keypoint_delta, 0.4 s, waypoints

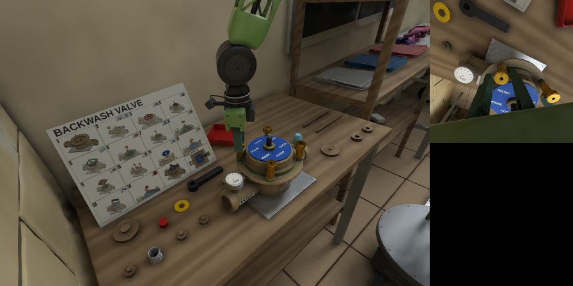R 30 391 529, 0 100 0, 23 0 97, 34. Base. Camera 529, -6 57 82, 99 11 0

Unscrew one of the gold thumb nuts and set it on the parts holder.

R500500500470501519530501481 B500500500
